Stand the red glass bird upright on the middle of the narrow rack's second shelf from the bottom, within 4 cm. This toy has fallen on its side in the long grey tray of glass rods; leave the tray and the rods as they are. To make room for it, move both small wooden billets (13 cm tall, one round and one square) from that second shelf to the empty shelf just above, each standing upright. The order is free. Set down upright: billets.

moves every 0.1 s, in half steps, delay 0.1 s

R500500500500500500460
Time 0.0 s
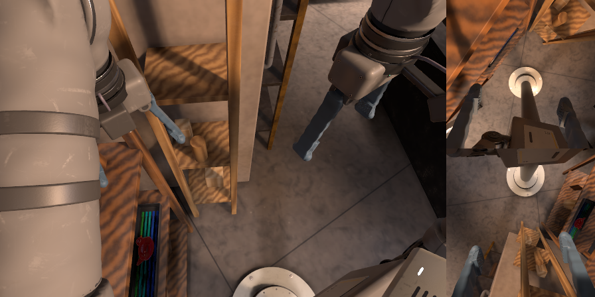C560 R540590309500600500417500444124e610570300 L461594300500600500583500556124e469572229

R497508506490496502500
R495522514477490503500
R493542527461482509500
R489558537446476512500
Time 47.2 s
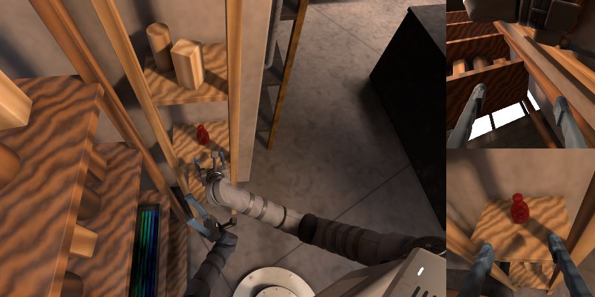C560 R475735375478558578596500526090e564726301 L458730322448421532480548585112e465732239

hold
hold
hold
hold
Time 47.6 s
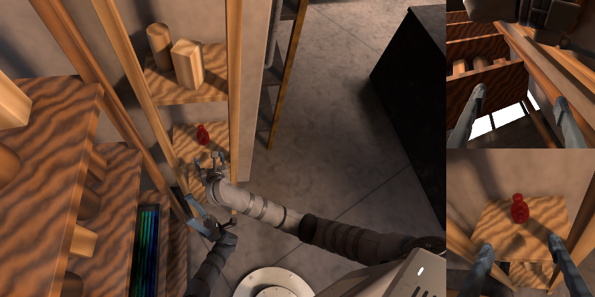C560 R475735375478558578596500526090e564726301 L458730322448421532480548585112e465732239

hold
hold
hold
hold
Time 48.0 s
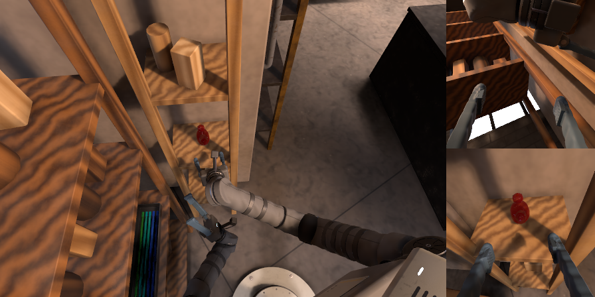C560 R475735375478558578596500526090e564726301 L458730322448421532480548585112e465732239

done
